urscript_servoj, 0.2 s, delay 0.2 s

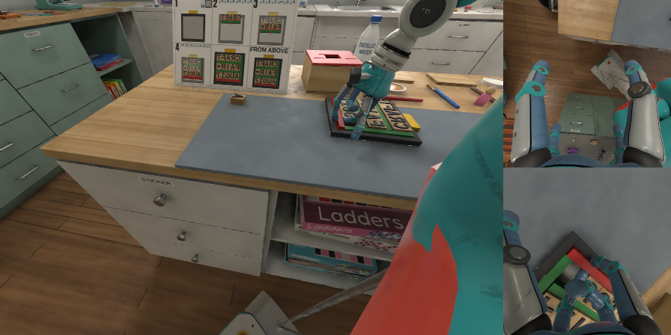R joints 8 104 -51 116 -89 27 -111, 293 -501 35, 23 17 -96, 61 -79 0, 68, tips 0 -98 105, 16 0 126, 0 -17 79, -8 0 122. L joints 131 24 -88 34 -55 115 -47, 488 64 540, -1 0 -100, 0 -100 0, 126, tips 0 73 123, 73 0 123, 0 -73 123, -73 0 123. Torso joints 439. Base. Head -42 45. Camera 137 -54 274, 53 -47 -71, -67 -74 0
servoj([0.1332, 1.8133, -0.8974, 2.0202, -1.5498, 0.4775, -1.9288]) # right
rq_move(118) # right
set_thumb([0.000, -0.098, 0.105]) # right
set_index([0.016, 0.000, 0.126]) # right
set_middle([0.000, -0.017, 0.079]) # right
set_ring([-0.008, 0.000, 0.122]) # right
servoj([2.2815, 0.4125, -1.5389, 0.5904, -0.9590, 2.0013, -0.8272]) # left
rq_move(0) # left
set_thumb([0.000, 0.073, 0.123]) # left
set_index([0.073, 0.000, 0.123]) # left
set_middle([0.000, -0.073, 0.123]) # left
set_ring([-0.073, 0.000, 0.123]) # left
set_torso([0.439])
set_base([0.000, 0.000, 0.0000])
set_head([-0.7317, 0.7843])

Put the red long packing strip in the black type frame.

servoj([0.1331, 1.8120, -0.8986, 2.0175, -1.5546, 0.4805, -1.9252]) # right
set_index([0.027, 0.000, 0.126]) # right
set_ring([-0.016, 0.000, 0.122]) # right
set_base([0.000, 0.000, -0.0001])
